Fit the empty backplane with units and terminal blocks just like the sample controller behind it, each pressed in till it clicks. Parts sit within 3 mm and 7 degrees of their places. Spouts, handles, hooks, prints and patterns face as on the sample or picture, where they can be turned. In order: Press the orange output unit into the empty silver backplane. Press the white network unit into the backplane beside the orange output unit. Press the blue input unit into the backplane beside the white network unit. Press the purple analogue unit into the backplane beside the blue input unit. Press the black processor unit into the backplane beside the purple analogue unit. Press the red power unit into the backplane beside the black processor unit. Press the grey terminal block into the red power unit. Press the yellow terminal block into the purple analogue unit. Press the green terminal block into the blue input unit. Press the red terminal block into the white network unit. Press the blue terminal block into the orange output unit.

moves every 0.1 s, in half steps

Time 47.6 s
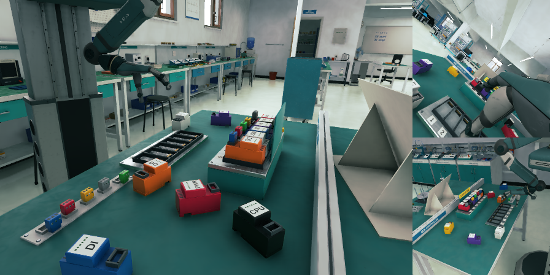C520 R455539482548588495586452482096t515488623i521606624m504606625e466443475

Rt500501500i500499500m500499500
R555496477493500507500t500510501i500490501m500489500
R641488440481500518500t500509503i500494502m500496501
R645480410468496533500t500508501i500494501m500495500
R532480404457490551500t500504501i500498500
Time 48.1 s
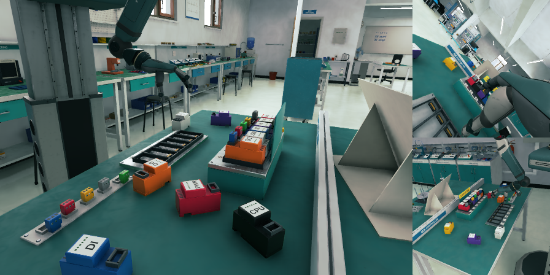C520 R476537468533592481593465490086t515498625i521597626m504600626e468421470

R437486406454484564500t500516501i500489501m500494500
R422492405459476569500t500499500i500501500m500500499
R461498396467470570500t500511500i500494501m500495500
R502502384477464570500t500493499i500503499m500499500
R522504375485458568500t500502500i500499500m500497500
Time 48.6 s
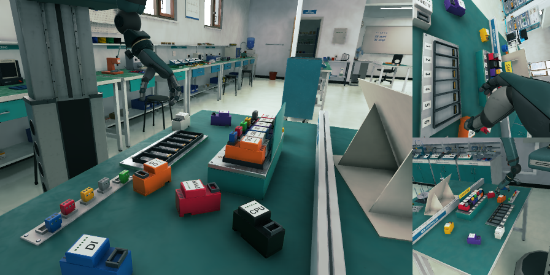C520 R464536441487588454595524519074t515504626i521593627m504595625e457396452

R528506372494454564500t500492499i500504499m500501500
R528516372504452560500t500495499i500502499
R528528374511452555500m500501500
R524546383517454548500
R519568400520460539500
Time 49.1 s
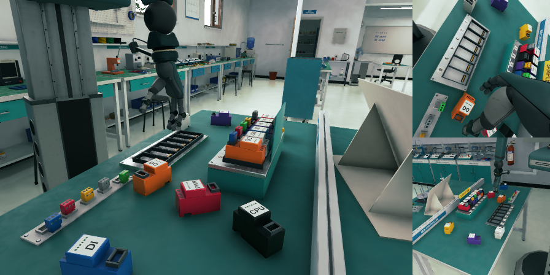C520 R470544410467580449559559555082t515498625i521595625m504595625e449399439

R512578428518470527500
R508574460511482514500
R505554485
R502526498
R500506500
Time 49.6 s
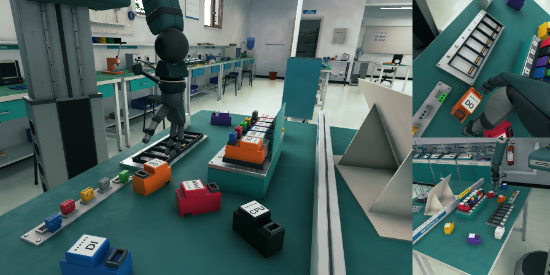C520 R472557402465580451546560565082t515498625i521595625m504595625e449419433

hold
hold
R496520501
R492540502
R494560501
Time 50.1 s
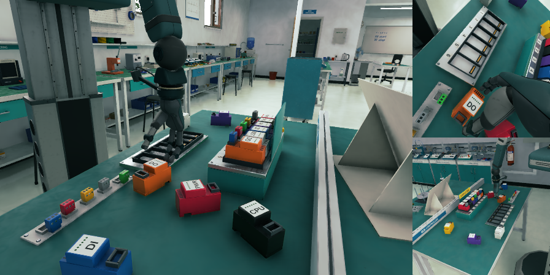C520 R471562403465580451546560565082t515498625i521595625m504595625e449423433

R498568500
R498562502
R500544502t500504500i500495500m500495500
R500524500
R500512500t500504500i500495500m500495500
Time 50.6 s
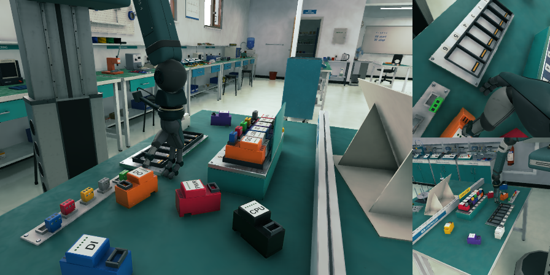C520 R471574403465580451546560565079t515497624i521591625m504591625e448436434

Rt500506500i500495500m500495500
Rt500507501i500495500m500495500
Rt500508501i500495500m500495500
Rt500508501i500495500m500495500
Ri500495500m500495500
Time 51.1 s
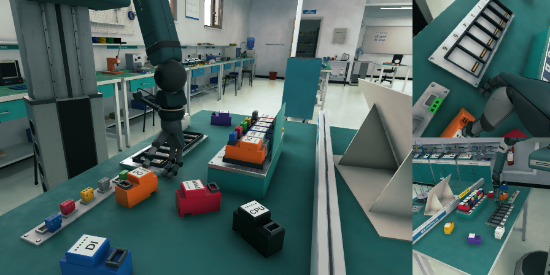C520 R471574403465580451547560565072t515497624i521583625m504584625e448436434

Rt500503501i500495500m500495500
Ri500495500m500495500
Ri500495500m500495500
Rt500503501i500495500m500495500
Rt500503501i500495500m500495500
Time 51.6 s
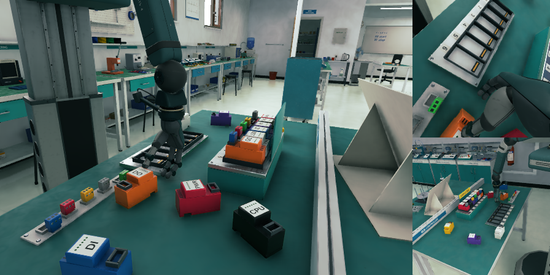C520 R471574403465580451547560565066t515495624i521576625m504576625e448436434

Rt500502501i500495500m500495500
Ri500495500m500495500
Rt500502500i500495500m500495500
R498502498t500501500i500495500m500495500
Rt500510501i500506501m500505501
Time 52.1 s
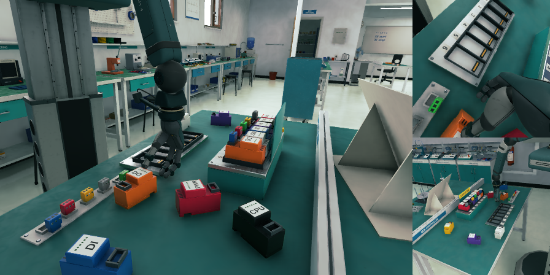C520 R471574403465580451546560565060t515493624i521568625m504569625e448437434

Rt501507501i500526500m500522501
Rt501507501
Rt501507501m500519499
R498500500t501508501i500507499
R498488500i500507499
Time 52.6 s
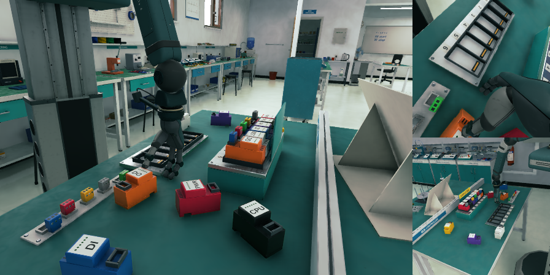C520 R471574403465580451546560565080t515498624i521592626m504594626e448436434

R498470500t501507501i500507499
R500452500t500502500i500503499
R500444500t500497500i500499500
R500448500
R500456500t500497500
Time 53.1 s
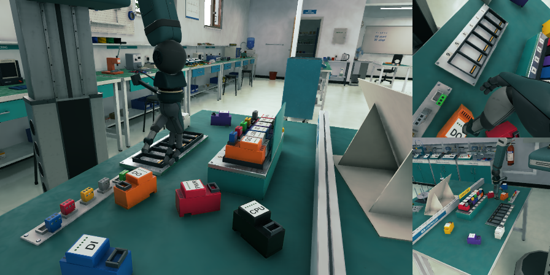C520 R471562403465580451546560565081t515499625i521595625m504596626e449425433

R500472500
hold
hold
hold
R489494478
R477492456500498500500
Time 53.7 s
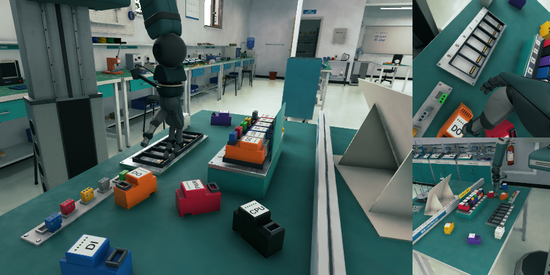C520 R470559401465580451546560565081t515499625i521595625m504596626e448421433

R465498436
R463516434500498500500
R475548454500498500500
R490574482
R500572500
